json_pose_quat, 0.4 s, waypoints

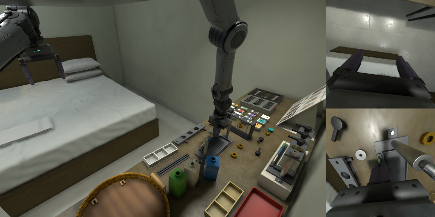R 99 -648 837, 0 0 -100, -100 -4 0, 4. L 505 -1 1217, 0 0 -100, 0 100 0, 94. Base. Camera -247 21 1423, 67 -54 -51, -64 -77 -1
{"right": {"position": [0.099, -0.648, 0.837], "rotation": [0.001, -0.720, 0.694, 0.000], "gripper": 0.004}, "left": {"position": [0.505, -0.001, 1.217], "rotation": [0.000, 0.000, 1.000, 0.000], "gripper": 0.094}, "base": [0.000, 0.000, 0.000]}

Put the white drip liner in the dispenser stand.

{"right": {"position": [0.100, -0.646, 0.843], "rotation": [0.000, -0.719, 0.695, -0.001], "gripper": 0.018}}
